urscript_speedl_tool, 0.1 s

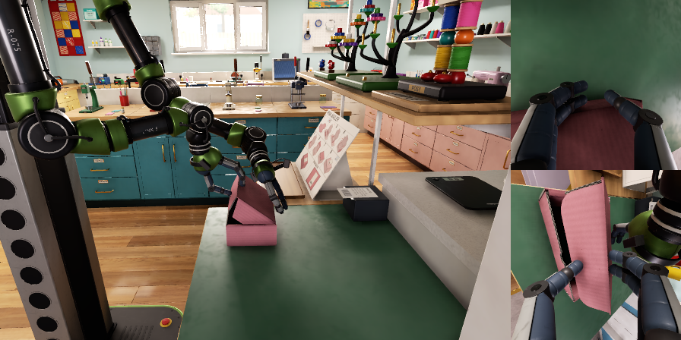R -69 375 859, 65 75 7, 75 -66 0, 37, tips 0 -27 145, 12 27 147, -12 27 147. L 70 439 843, 40 85 -34, -15 -31 -94, 24, tips 0 21 146, 12 -20 147, -12 -20 146. Base. Camera 514, -1 35 94, 100 1 0

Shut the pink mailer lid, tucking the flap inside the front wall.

speedl(in_tool([-0.012, -0.009, 0.049, 0.00, 0.00, 0.00]), a=5) # right
rq_move(179) # right
set_thumb([0.000, 0.000, 0.000]) # right
set_index([0.000, 0.000, 0.000]) # right
set_middle([0.000, 0.000, 0.000]) # right
speedl(in_tool([0.000, 0.000, 0.000, 0.00, 0.00, 0.00]), a=5) # left
rq_move(207) # left
set_thumb([0.000, 0.000, 0.000]) # left
set_index([0.000, 0.000, 0.000]) # left
set_middle([0.000, 0.000, 0.000]) # left
set_base([0.000, 0.000, 0.00])
